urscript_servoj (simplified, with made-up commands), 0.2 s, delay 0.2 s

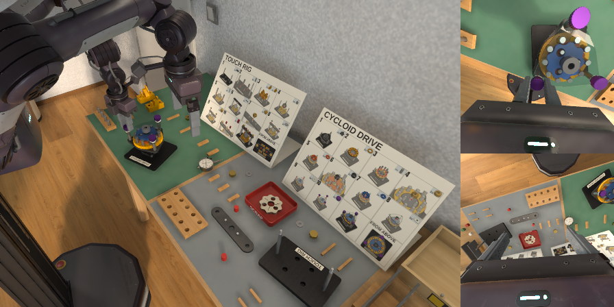R joints -31 146 46 95 -83 45 135, 485 -242 400, 0 0 -100, 0 100 0, 110. L joints 114 37 -126 124 -62 5 21, 380 148 137, 0 0 -100, 48 -88 0, 25. Torso joints 782. Base. Camera 297 -854 869, 33 65 -68, 89 -45 0
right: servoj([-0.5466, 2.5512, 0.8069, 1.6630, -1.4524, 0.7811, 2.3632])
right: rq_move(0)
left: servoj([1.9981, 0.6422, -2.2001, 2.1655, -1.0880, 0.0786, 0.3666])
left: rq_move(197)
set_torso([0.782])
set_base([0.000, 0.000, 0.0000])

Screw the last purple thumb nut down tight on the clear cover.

right: servoj([-0.5453, 2.5490, 0.8073, 1.6659, -1.4526, 0.7805, 2.3642])
left: servoj([2.0255, 0.6186, -2.2348, 2.1688, -1.0557, 0.0956, -0.5811])
left: rq_move(254)
set_base([0.000, 0.000, 0.0001])
